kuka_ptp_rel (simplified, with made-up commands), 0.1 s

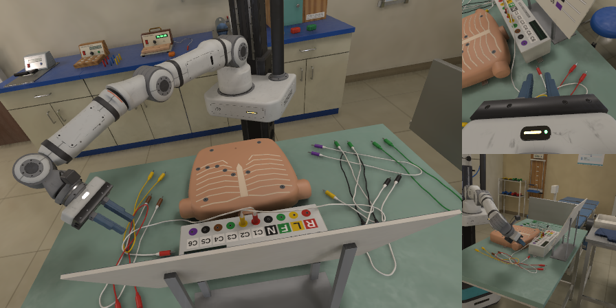R joints 10 80 23 44 94 70, 793 33 904, -12 73 -68, 99 13 -3, 24. Torso joints 499. Base. Camera 993 485 1374, -67 -41 -62, -42 90 -14

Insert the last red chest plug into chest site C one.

PTP_REL {A1 -0.10, A2 0.85, A3 1.25, A4 0.40, A5 -1.45, A6 -1.65}
